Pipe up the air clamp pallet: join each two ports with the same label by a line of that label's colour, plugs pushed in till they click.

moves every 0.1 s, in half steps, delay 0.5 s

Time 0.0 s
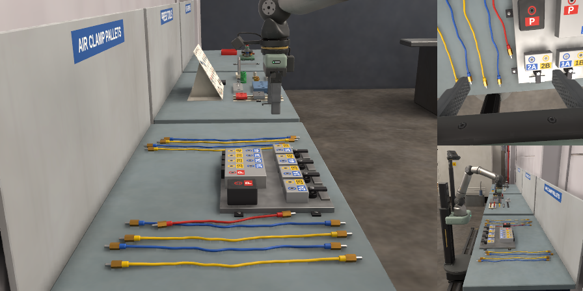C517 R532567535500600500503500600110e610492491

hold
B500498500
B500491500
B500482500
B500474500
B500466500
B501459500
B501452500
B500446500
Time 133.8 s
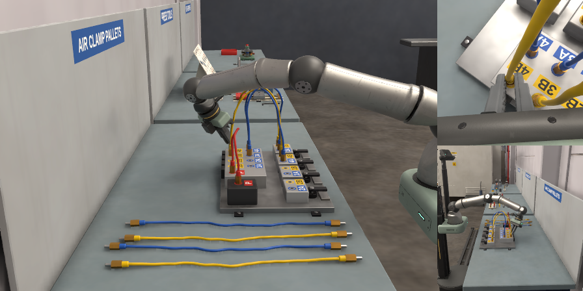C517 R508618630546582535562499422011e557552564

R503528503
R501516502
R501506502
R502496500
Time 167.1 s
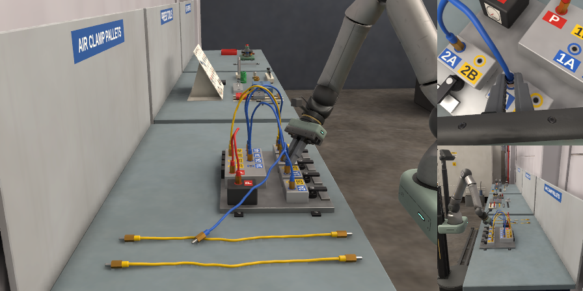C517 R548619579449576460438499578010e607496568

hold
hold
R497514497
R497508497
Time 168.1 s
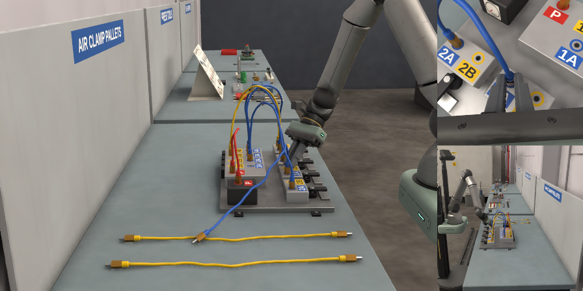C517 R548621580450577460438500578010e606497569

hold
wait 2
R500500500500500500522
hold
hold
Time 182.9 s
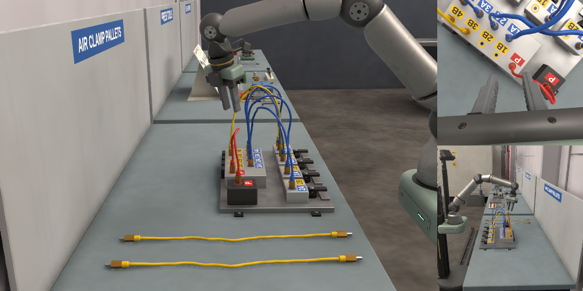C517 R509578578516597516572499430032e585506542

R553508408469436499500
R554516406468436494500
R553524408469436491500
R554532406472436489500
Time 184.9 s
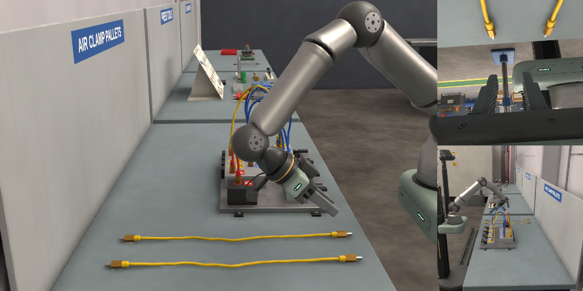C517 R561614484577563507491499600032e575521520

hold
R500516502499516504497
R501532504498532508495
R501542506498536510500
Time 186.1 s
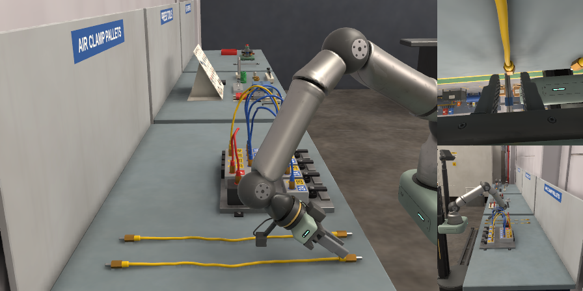C517 R565634479579561502498500600027e568532516

hold
hold
hold
hold
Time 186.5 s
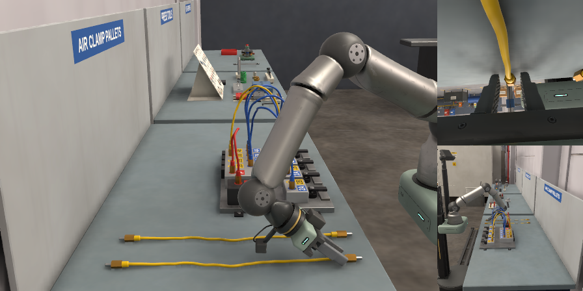C517 R565637479579562502498500600027e567534515

R500472502500500502500
R498444510498498508500
R496432540497490528500
R493434572497484547500
R493436591495482554500
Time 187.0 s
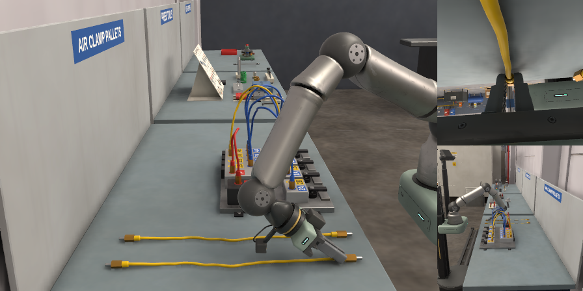C517 R565637479579561502498500600010e567534515

R493442597495482554500
R498448602494484552500
R501454607493486548500
R502460610492488543500
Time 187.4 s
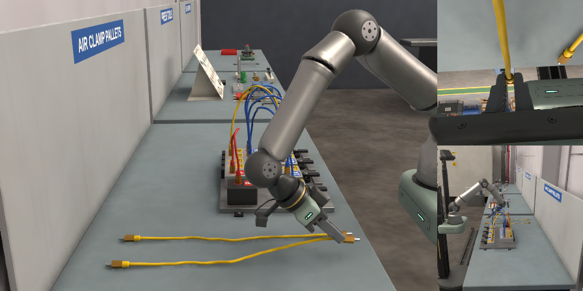C517 R564625485568573504493501600010e574523519

R504466610491490539500
R504470610492492535500
R504474612492494533500
R504480612493494531500
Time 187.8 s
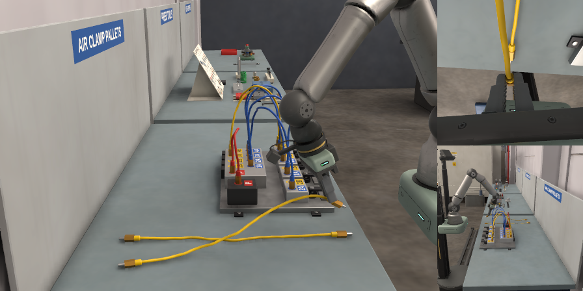C517 R563613507533594506480500598010e600498531

R503484614493494529500
R499488615493494529500
R497492615491494529500
R491496615491492529500
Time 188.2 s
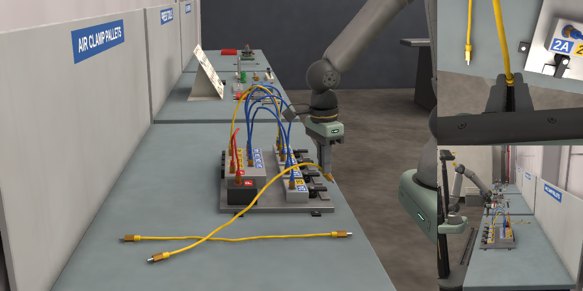C517 R564606532503600500473501596010e625487541

R483502613491490527500
R471508602491488527500
R461514593491486531500
R451524577489484530500
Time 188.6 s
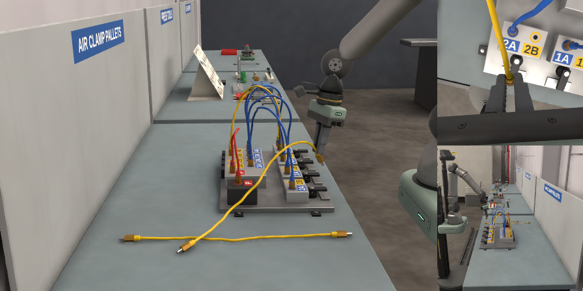C517 R564602557480598493469501595010e641485545

R442534554487482530500
R451540525490486524500
R472542506494494515500
R489530495496498507500
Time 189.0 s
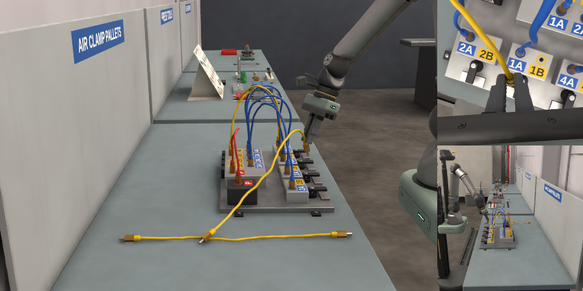C517 R559603581462591483462501592010e634485550

hold
hold
hold
hold
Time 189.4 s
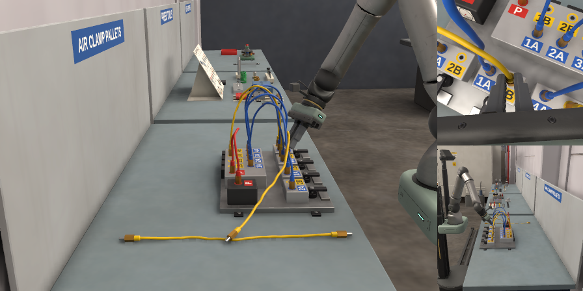C517 R549611591447580471453500588010e615492563

hold
R499500498
hold
R499500498
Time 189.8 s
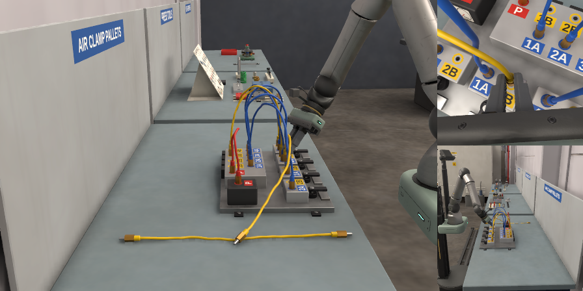C517 R548614591446579470452500588010e612494566

hold
hold
R502506500
R503510503
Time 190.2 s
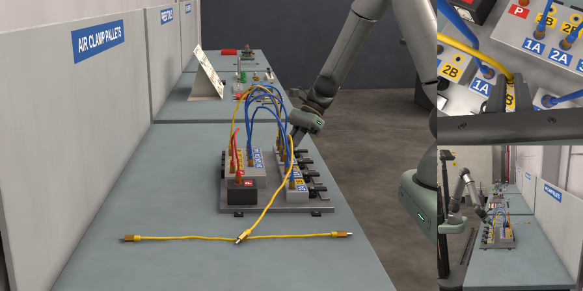C517 R548614590446579470452500588010e612494566

R503514503
R502514500
R500514500
R500514500
R500516500
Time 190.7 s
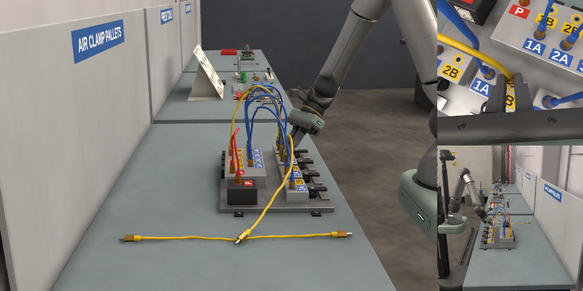C517 R548614590446579470452500588010e611494566

R500520500
R500520500
R500524500
R500528498
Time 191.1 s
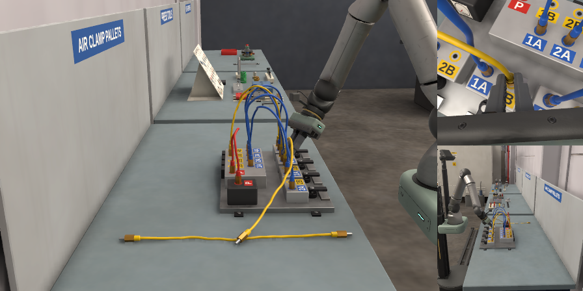C517 R548617591446579470452500588010e609495568

R500532498
hold
hold
R499514498
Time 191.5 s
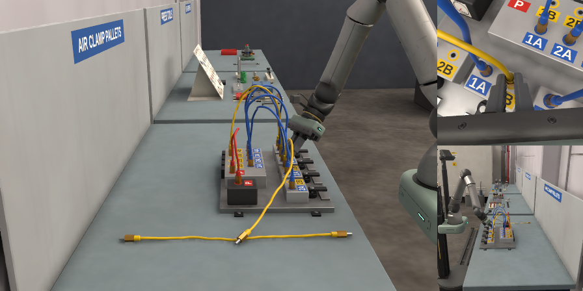C517 R548619591445578470452500588010e608496570

R499508498
R499502498
R500496498
hold
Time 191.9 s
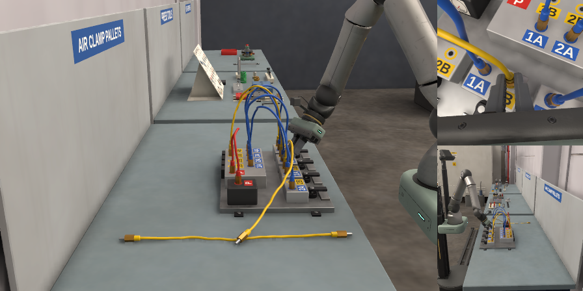C517 R548620591444577470452500588010e607497571

hold
R500500500500500500500
hold
hold
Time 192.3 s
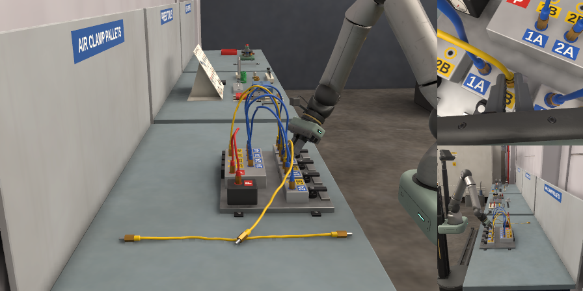C517 R548620591445578470452500588010e607497570

hold
R500500500500500500522
hold
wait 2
R500498500
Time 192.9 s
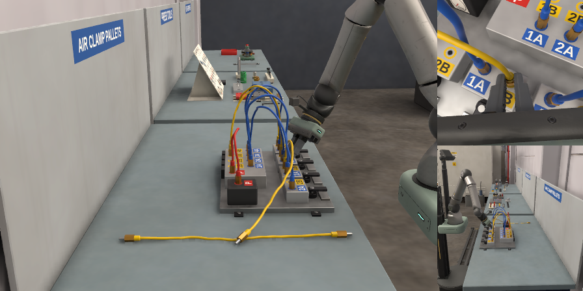C517 R548620591446579471452500588010e607497570

R513482507
R530462513
R544450513500492498500
R552444506501482494500
R556442483507464489500
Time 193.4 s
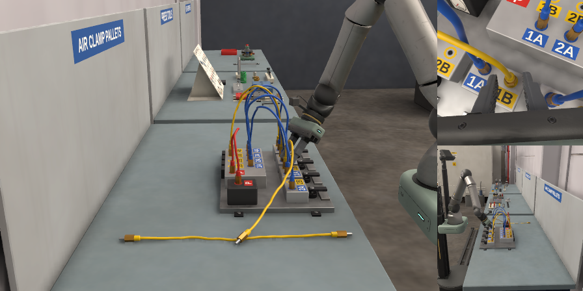C517 R548620591446579471452500588032e607497570

R558446456514446485500
R547450435519438482500
R530452419521436480500
R514456407525436483500
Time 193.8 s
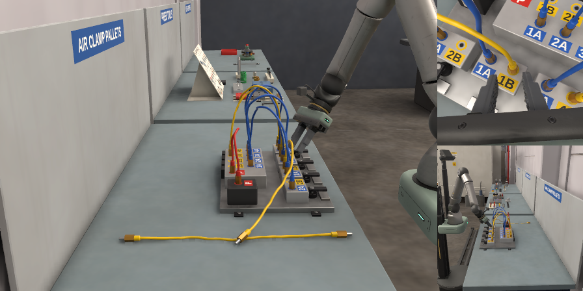C517 R556612593448580469449500586032e614493567

R501462402528436486500
R489468399529438491500
R480474396529440492500
R475480397528440496500
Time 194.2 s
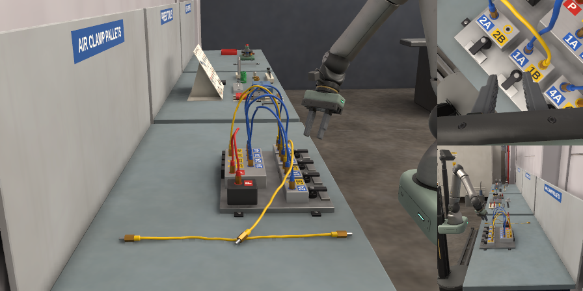C517 R567600583472588463419499559032e627487557

R469486398529438501500
R463492398528438505500
R458498401525438508500
R452506408520436511500
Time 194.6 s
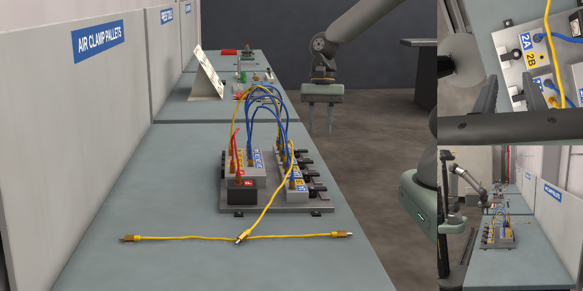C517 R566591561496597476401500515032e638485547

R449512414518436512500
R445520421516436512500
R441528428513434513500
R438536440509432514500
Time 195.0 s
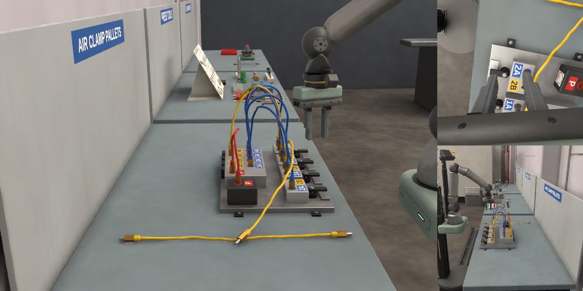C517 R559589538501600498406501467032e638485543

R436544448505432512500
R432552459504432509500
R429562471502432509500
R430566483499434506500
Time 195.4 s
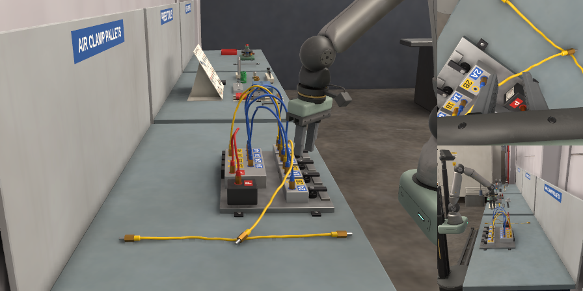C517 R547592519490599510433501426032e628486540

R432570492497436503500
R443562499500448502500
R459546500500462502500
R477524501498478501500
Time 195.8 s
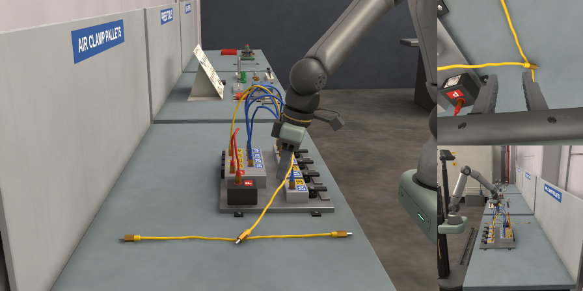C517 R533603508478597506480501402032e613491536

R491508504
R500500502500500500500
hold
R500502502
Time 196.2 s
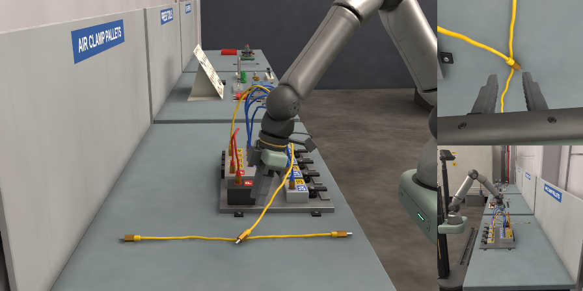C517 R519617506476597495524501403032e596499540

R496510499498492510500e498504518
R492522498493482521500e495506530
R490530498487474528500e491506527
R489534495486470532500e489508512
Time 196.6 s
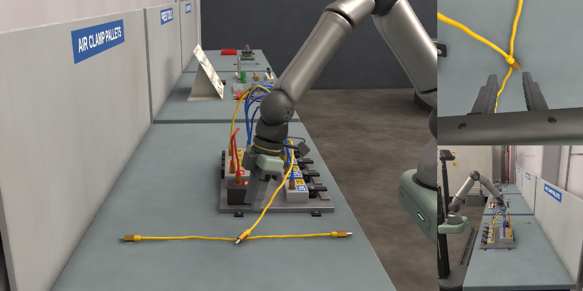C517 R517619506476597493530500405032e591502542

R491540496485474527500e485510484
R494542492487478520500e480514454
R495542497493486513500e480516446
R500538498497496505468
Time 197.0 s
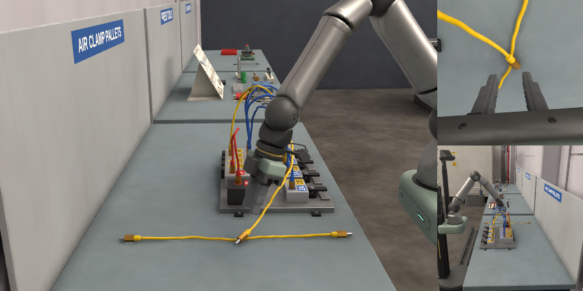C517 R516622506467593487538501408032e591502545

R500524502
hold
hold
hold
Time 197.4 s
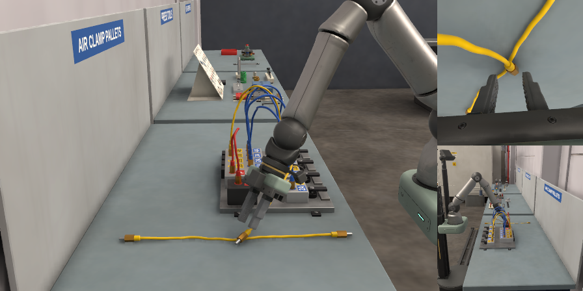C517 R514631504455584471555500416032e587505542

hold
hold
R498474500
R494448507501506496500
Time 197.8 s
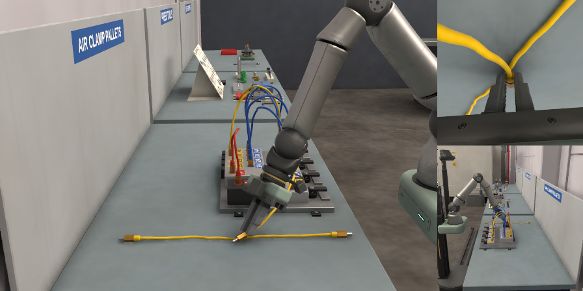C517 R514635505454583470555500417010e585507536

R478434532505528489500
R458432554508548483500
R451432566508558477500e510496554
R452434573506562475500e502502527
R454438573505564472500
R457442578501564471500
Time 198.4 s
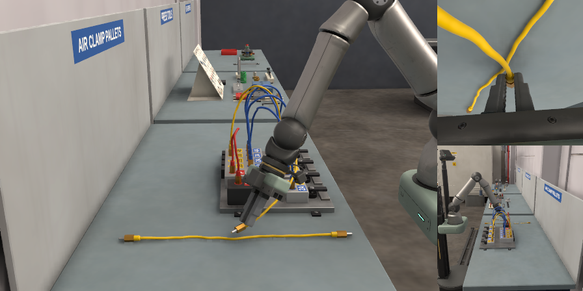C517 R513628506454585473551500414010e587505541

R459446583496562472500
R462450588494562474500
R468454591492564475500
R473460594488562474500
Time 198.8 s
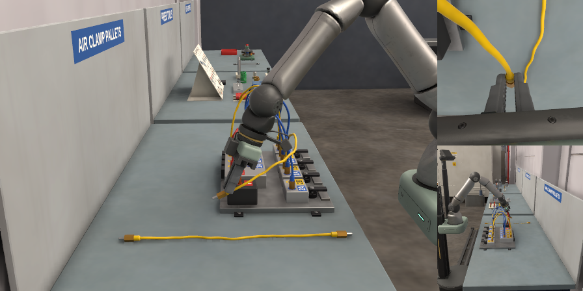C517 R502612521463593497508500400010e590504554

R480466600483560475500
R489476604479560476500
R501486605473558475500
R512498604469554476500
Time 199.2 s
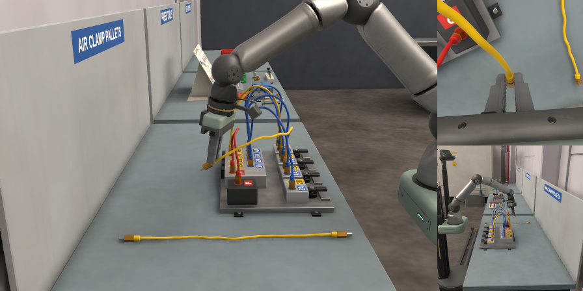C517 R494600540485599506460499408010e585508558

R526510599464548479500
R539522594459544482500
R550534584455538483500
R554542573450530486500
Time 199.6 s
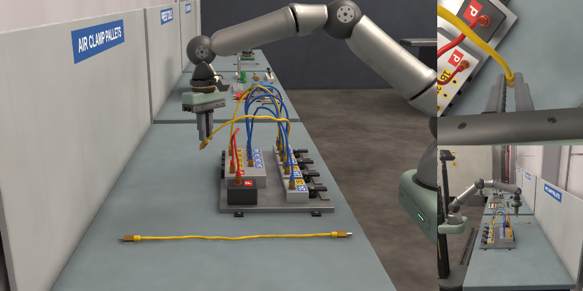C517 R490594562504600493422499437010e577518566

R551550553453522489500
R541554535463516493500
R522552510474508496500
R509542496486502497500
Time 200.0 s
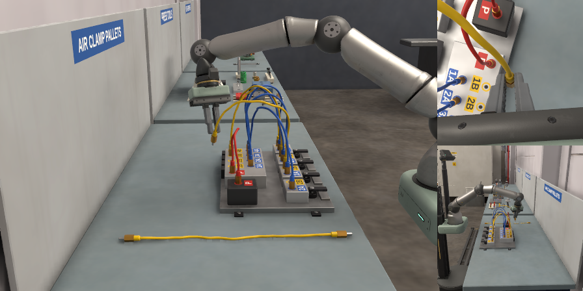C517 R497597584512591461405500469011e576528583

R502526492
hold
hold
hold
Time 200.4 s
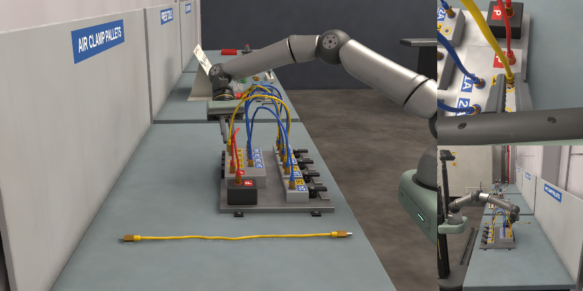C517 R507608594510573433401500485011e582539601

hold
R500506500
R501510502
R501514502
R500514502
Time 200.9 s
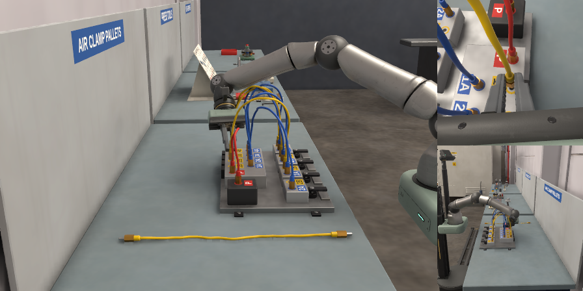C517 R507612593510571430401500485011e582543603

R500514500
R500514500
R500516500
R500520498500500500500
R500520498
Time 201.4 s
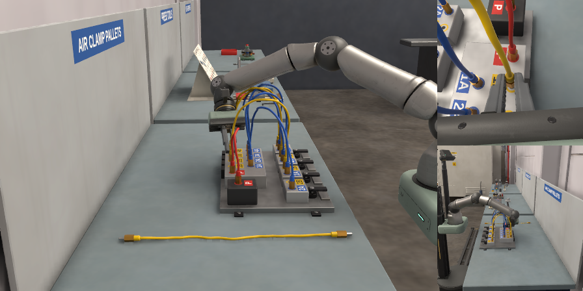C517 R508614593510571430401500485011e581544604

R500524498
R500528498
R500532498
R500536498
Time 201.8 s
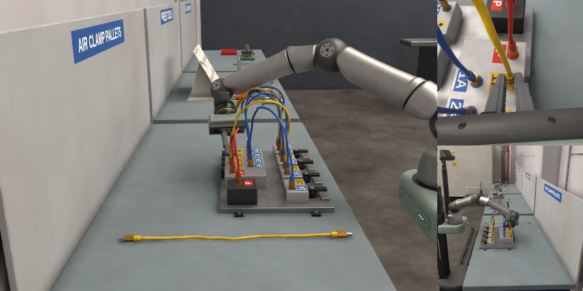C517 R507617593510570430401500485011e581545604

R501534496
hold
R501532496
hold
